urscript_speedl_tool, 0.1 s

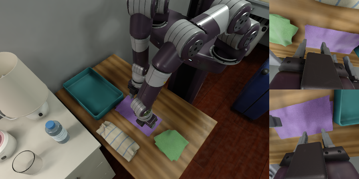R -5 734 482, -10 99 -10, -75 0 67, 50. L 51 734 348, 16 97 17, -74 0 68, 52. Base. Camera 790, -2 80 60, 100 2 0

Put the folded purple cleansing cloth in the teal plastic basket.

speedl(in_tool([0.000, 0.000, 0.000, 0.00, 0.00, 0.00]), a=5) # right
rq_move(119) # right
speedl(in_tool([0.005, 0.008, 0.004, 0.00, 0.00, 0.00]), a=5) # left
rq_move(114) # left
set_base([0.000, 0.000, 0.00])
